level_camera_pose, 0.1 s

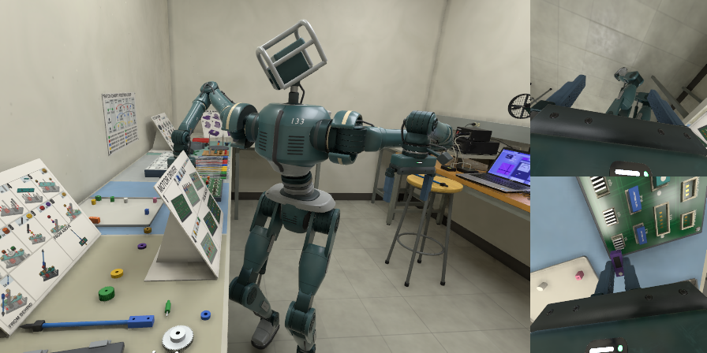R -345 420 1210, 0 100 0, 100 0 2, 17. L 414 276 770, 0 100 0, -98 0 -21, 110. Base. Camera 500, 1 29 96, 100 -5 0
R414605553500600500600500502017 L603569443500600500402500479110 B500500500

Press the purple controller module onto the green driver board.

R414605553500600500600500502009 L604569443499600500402499478110 B458515515
